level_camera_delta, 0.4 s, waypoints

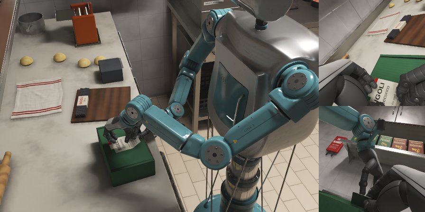R -116 891 942, -56 40 -72, -49 -86 -9, 0, tips 16 41 123, 19 51 124, 5 53 124. L -168 872 912, 7 99 10, 96 -4 -27, 30, tips 15 -24 124, 21 -69 126, 4 -70 126. Base. Camera 987, -2 62 78, 100 3 0

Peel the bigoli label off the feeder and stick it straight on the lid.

R500500501500500500500t503513495i501489494m500495497 L503522508500500501501t500500500i500499500m500500500 B500499500
